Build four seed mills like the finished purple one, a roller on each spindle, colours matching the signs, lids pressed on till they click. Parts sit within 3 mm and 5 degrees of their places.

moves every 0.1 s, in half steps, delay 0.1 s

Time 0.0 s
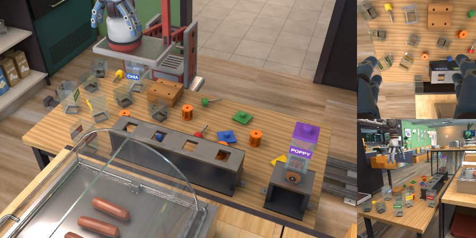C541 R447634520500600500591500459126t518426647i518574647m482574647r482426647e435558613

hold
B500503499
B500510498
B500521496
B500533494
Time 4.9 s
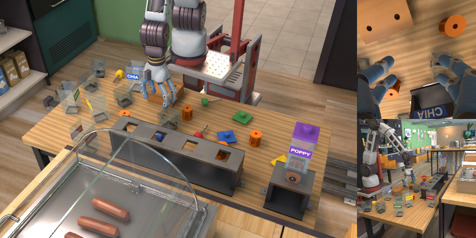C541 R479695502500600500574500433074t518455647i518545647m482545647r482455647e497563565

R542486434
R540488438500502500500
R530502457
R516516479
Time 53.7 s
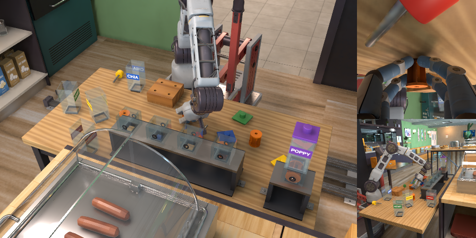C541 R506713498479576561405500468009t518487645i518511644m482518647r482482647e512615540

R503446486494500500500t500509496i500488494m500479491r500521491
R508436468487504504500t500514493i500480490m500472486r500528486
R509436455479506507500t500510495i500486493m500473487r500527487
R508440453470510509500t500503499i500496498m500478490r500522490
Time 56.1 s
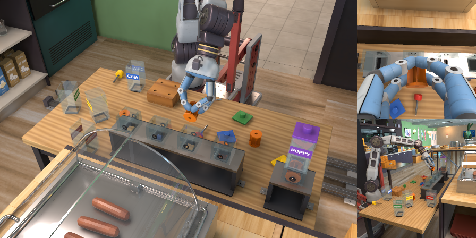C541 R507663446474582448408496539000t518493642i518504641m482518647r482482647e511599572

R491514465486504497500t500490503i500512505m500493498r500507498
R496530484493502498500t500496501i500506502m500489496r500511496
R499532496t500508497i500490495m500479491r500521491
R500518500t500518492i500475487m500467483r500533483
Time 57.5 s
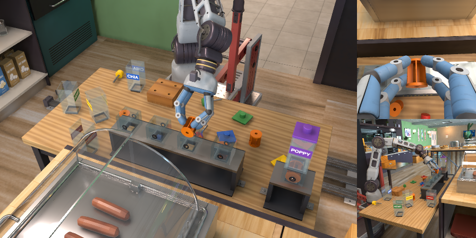C541 R506671440472575440409500542013t518485645i518514644m482518647r482482647e511600569

R499506499491500503500t500518490i500475484m500457473r500543473
R503506506484500507500t500510495i500486492m500464480r500536480
R503510509481500510500t500504498i500495497m500472486r500528487
R503510509483500508500t500497501i500504502m500482492r500518493
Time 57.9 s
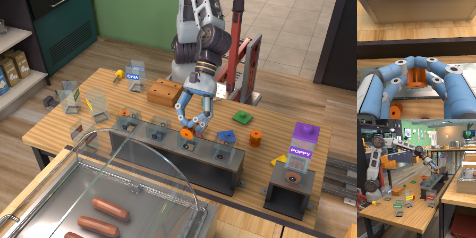C541 R505672440471571436409500542000t518493641i518503640m482518647r482482647e511600570

R504508504t500490503i500513505m500492497r500508497
Rt500490503i500513505m500493497r500507497
Rt500497502i500504502m500488496r500512496
Rt500512495i500484492m500474487r500526488
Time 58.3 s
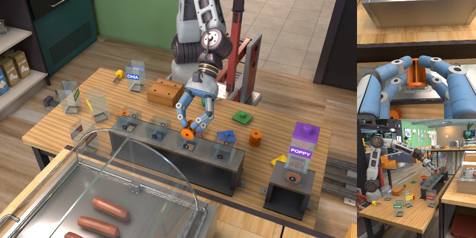C541 R506674441468565431409500542013t518484644i518513644m482518647r482482647e511600572

Rt500524488i500468481m500460476r500540476
Rt500524486i500468479m500455470r500545471
Rt500514492i500481488m500460475r500541475
Rt500510494i500486492m500464479r500537479
Rt500494500i500505501m500483491r500517491
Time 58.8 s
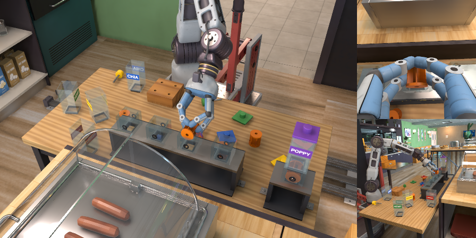C541 R506674441468565431409500542000t518493641i518503639m482518647r482482647e511600572

Rt500476505i500527507m500507499r500493499
Rt500470505i500535508m500517500r500484500
Rt500478503m500519500r500481500
Rt500491501i500514502m500513501r500487501
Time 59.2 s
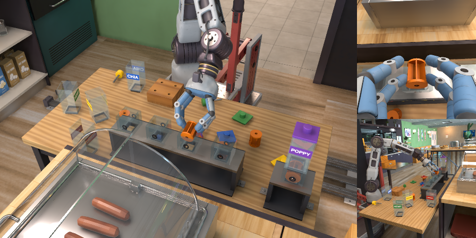C541 R506674441468565431409500542046t518468646i518529647m482527647r482473646e511600572

Ri500504499m500505500r500495500
Ri500500499
Rt500501500r500501500
hold
Rt500501500i500499500
Rt500501500
hold
R500496500t500501500i500499500
R500476500
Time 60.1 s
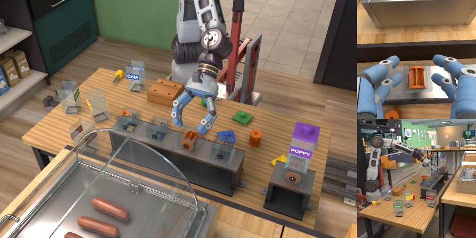C541 R506674441468565431409500542055t518464646i518535647m482535647r482466647e511600572

R501458501
R508462506
R518482510501500496500
R531506517504502487500
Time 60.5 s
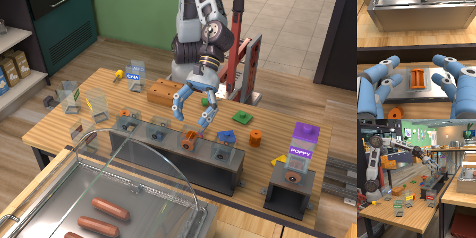C541 R507667442469566431409501542054t518465646i518535647m482535647r482466647e511599575

R541522522509506477500
R544528522513510470500
R538524519515510466500
R532522516516510465500
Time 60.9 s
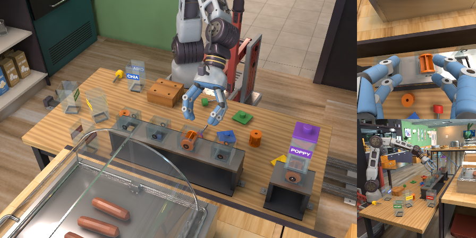C541 R515671446476574437413512547054t518465646i518535647m482535647r482466647e512599575

R529520516517512466500
R529520516517512466500
R529520516517512466500
R531520515519514468500
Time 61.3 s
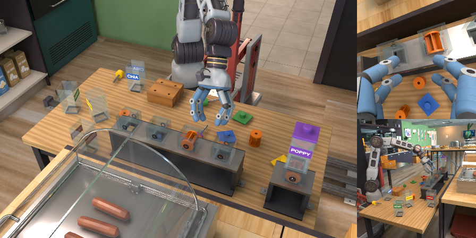C541 R521676449491585447421526556054t518465646i518535647m482535647r482466647e512599573

R531520515522514468500
R529520516522514468500
R528520515520514469500
R528522515522514471500
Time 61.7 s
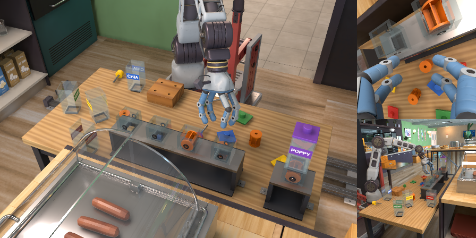C541 R528680453506592460434533568054t518465646i518535647m482535647r482466647e511600570

R530522513523514472500
R530520513524514471500
R531520515524516471500
R528522515526516472500
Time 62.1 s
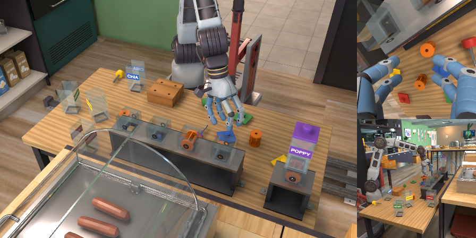C541 R534684456521594474449533579054t518465646i518535647m482535647r482466647e511602565

R528520515524514473500
R528522515526514475500
R529520516526514475500
R531524515529514475500
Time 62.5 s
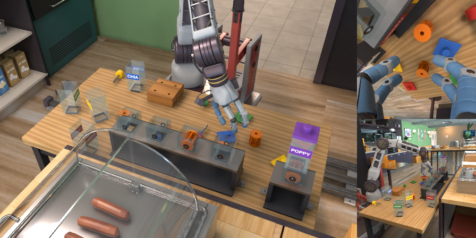C541 R541688460536593488463526589054t518465646i518535647m482535647r482466647e510604559

R528522515529514475500
R528526515530514476500
R528530515529514478500
R525548512529512481500
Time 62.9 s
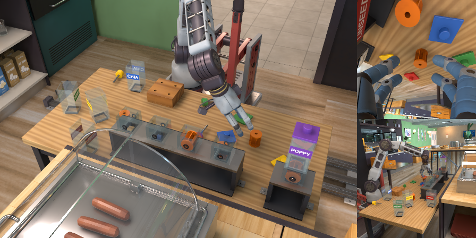C541 R547693463550586501476512596054t518465646i518535647m482535647r482466647e510607553

R521560510526510483500
R515560504517506489500
R511544503
R507524502501500499500
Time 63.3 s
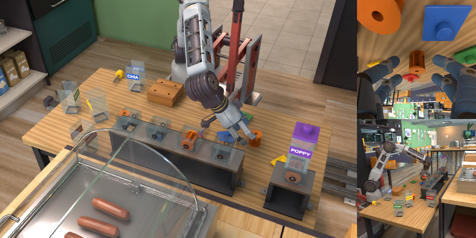C541 R551704465559580510483500598054t518465646i518535647m482535647r482466647e510612544

hold
hold
R500500500
hold
R501502499500494500500
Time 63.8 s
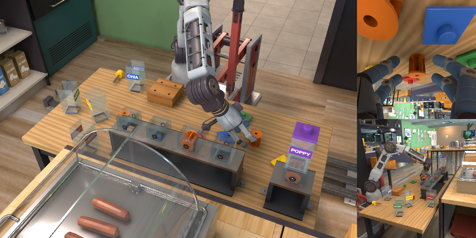C541 R552706465559580511483500598054t518465646i518535647m482535647r482466647e510612543

R503502494500484500500
R504504490500474500500
R506504489500470500500
R506510492500476500500t500501500i500498500m500498500r500502500
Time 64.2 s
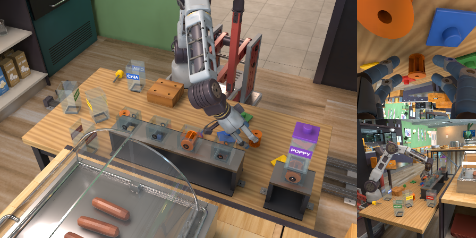C541 R553706464557580518470500596054t518465646i518535647m482535647r482466647e511615540

R506518497t500506499i500492499m500491499r500508499
R508524503501496499500t500503500i500497500m500497500r500502500
R514524506t500506499i500491498m500491498r500509498
R515522507t500500501i500501500m500501500r500499500
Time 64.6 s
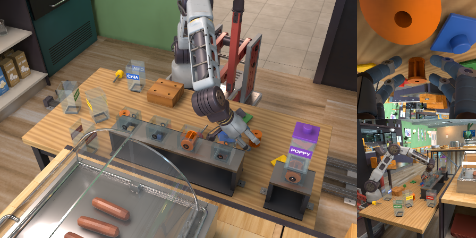C541 R554710464556580523463499593046t518469646i518530646m482530646r482470646e512618535

R515516507
R514510506t500501501i500499501m500499501r500501501
R510504504t500506500i500494501m500494501r500506501
Rt500509500i500490501m500490501r500510501
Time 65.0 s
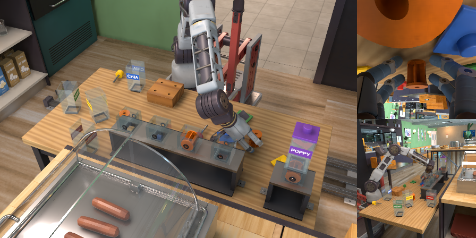C541 R557713465556579523462500593043t518470647i518529646m482529646r482471646e513619534

Rt500511500i500489500m500489500r500511500
R501502499t500511500i500489500m500494500r500506500
Rt500506500i500494500m500494500r500506500
Rt500501499i500498499m500498499r500502499
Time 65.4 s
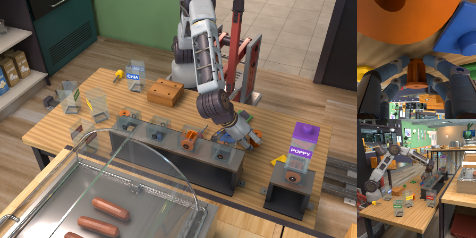C541 R558713465556580523463499593019t518483647i518518647m482518647r482482647e513619535

Rt500511495i500483493m500481493r500518493
Rt500521490i500471485m500468484r500531484
Rt500521490i500471484m500465481r500535482
Rt500511495i500484492m500468484r500532484
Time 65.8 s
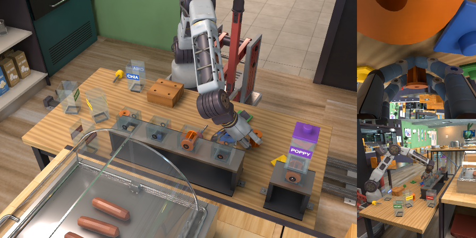C541 R558713465556579523463499593000t518493643i518504641m482518647r482482647e513619535

Rt500492504i500510506m500496500r500504500
hold
Ri500510504m500495499r500505499
Ri500505501m500494498
Rr500506498
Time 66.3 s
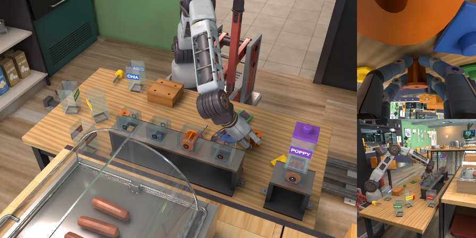C541 R558713465556579523463499593009t518487646i518512646m482518648r482482648e513619535

Ri500502501m500493498r500507498
Rt500498501i500502501
R500496500m500492497r500508498
R499478501m500491497
R493458501i500501500r500509497
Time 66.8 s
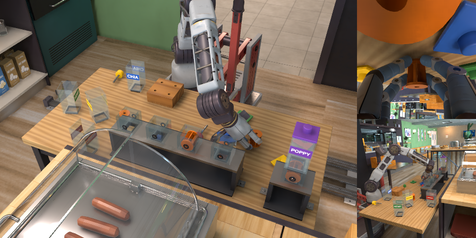C541 R557712465556579523463499593014t518485647i518515647m482518648r482482648e513619535

R476450504496498501500t500500499m500490496r500510496
R455452505491496506500
R435450510483494511500t500501500i500499500m500489496r500511496
R428446512476490515500m500488496r500512496
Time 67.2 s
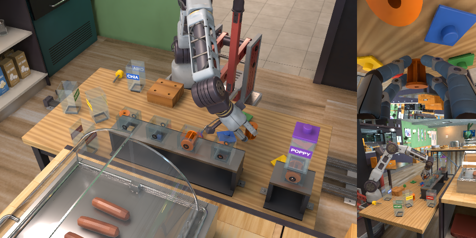C541 R551703466554582521461502592014t518485646i518515647m482518648r482482648e512615539

R432448513470488518500m500488495r500512495
R440456510470488521500m500487495r500513495
R446458511469488522500
R445460509470486524500m500486495r500514495
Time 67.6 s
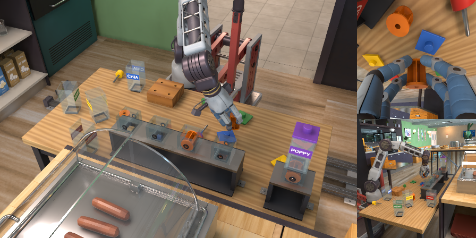C541 R537693468542591507453515587013t518486647i518514647m482518648r482482648e508607552

R446458511470486524500m500485494r500515494
R446458508471486525500
R446458511471486525500m500484494r500516494
R446460511473486526500m500483493r500516493
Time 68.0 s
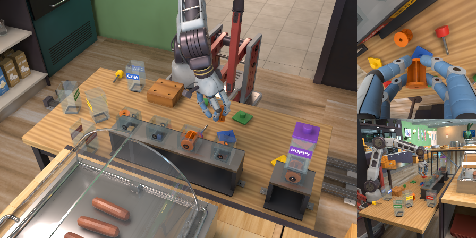C541 R526685469526596491441524578013t518486647i518514647m482518648r482482648e508601566

R446460511474486525500r500517493
R448460509476486527500m500482493
R446460511474486528500m500482492r500518492
R446460511476486529500m500481492r500519492
